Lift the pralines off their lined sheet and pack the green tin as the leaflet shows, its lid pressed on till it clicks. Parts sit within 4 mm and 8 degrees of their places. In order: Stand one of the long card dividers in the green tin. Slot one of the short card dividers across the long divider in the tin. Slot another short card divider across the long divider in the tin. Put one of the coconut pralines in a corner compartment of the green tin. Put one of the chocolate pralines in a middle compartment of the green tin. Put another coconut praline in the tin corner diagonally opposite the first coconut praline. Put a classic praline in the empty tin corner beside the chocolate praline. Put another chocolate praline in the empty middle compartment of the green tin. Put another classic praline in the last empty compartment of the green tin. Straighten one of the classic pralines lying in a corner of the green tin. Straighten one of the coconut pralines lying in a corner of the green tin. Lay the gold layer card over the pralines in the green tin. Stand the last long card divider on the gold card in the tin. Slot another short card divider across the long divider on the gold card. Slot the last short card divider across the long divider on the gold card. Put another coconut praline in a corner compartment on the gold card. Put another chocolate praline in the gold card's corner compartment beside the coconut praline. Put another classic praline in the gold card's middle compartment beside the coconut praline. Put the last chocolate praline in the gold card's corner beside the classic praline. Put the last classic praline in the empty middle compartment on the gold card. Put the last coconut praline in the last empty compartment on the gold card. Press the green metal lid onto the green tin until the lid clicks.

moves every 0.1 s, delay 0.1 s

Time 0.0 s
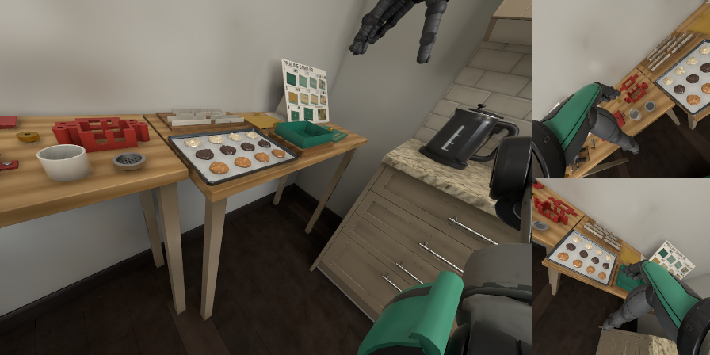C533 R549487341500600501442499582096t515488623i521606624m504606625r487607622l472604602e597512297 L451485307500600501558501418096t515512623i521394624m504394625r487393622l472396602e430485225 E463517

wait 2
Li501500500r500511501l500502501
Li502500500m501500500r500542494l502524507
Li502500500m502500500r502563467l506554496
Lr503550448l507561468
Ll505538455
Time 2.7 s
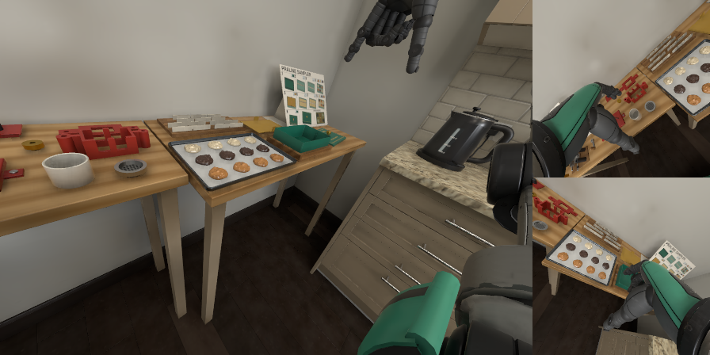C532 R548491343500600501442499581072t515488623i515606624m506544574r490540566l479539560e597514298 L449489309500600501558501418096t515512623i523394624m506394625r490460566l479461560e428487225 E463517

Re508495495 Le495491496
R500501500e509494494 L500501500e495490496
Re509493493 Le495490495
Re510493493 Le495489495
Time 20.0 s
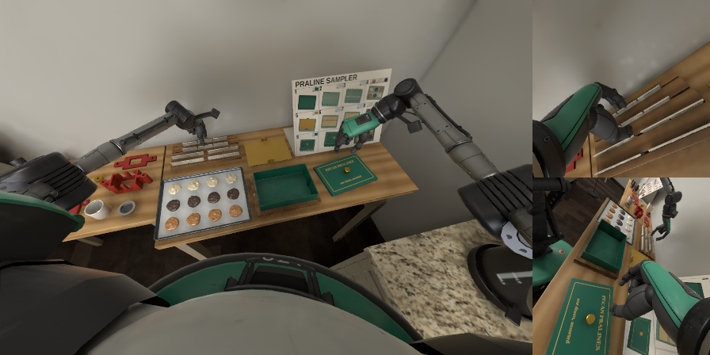C556 R568615355499600499400499496023t515519625i516571626m506543574r490540566l479539560e593563278 L431633391500600500522500403035t515480624i524432626m506428625r490460566l479461560e403567289 E508556

R500500500t500510500i500494500 Lt500490500i500504500m500505500
Rt500511500i500494500 Lt500501500i500502500m500501500
Rt500510497i501488496m500500499r500500499l500500499 Lt501490497i499507498m500506498r500499498l500500499
Rt500501500i500497500m501500500r500499500 Lt500498500i500501500m500502500r500499500
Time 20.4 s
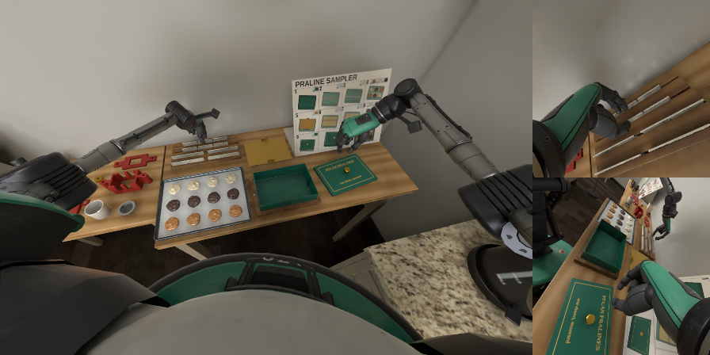C556 R568615355499600499400499496006t515531625i516561626m506543574r490540566l479539560e593563278 L431634391500600500522500403021t515473624i524438626m506435625r490460566l479461560e403567289 E508556

Rt500502500i500499500r499500500 L500501500t500492498i499503499m500503499r500500499
Rt501516495i502487495m500500499r500500498l500500499 L500507500t501483494i499508497m500507496r500500498l500500498
Rt500501500i500502500m500500501r500501500l500500501 L500513501t500501500i500499500m501500500r500500501l500500501
Rt500497501r500500501l500500501 L499517501t499506503i501495502m500497502l500500501
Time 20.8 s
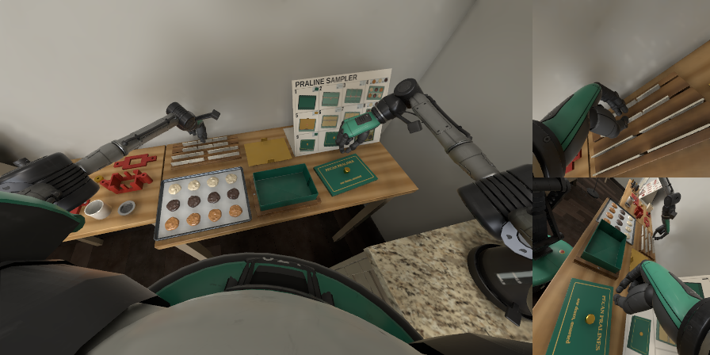C556 R568615356499600499400499496000t515540622i517551623m506543573r490540565l479539559e593563278 L432636391500600500522499403000t516459620i523445623m506443622r490460564l479461558e404568290 E508556

Rm500500501r500500501 L499517500t499510504i501493502m500495503
L500515499
L500512500
L500507500
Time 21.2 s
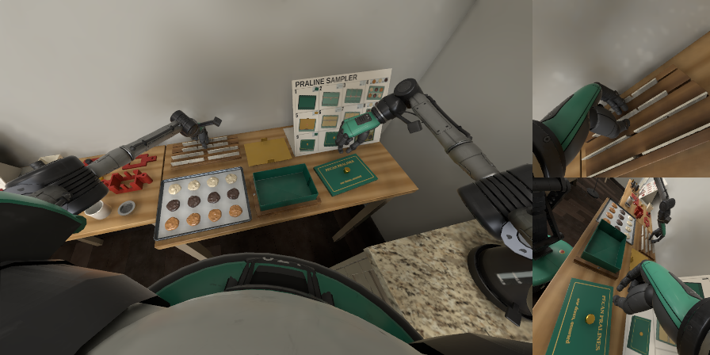C556 R568615355499600499400499496002t515534624i516559625m506543575r490540566l478539560e593563278 L431643391500600499522499403015t515468624i524438625m506438625r490460566l479461560e407570290 E508556

hold
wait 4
L499500500
hold
hold
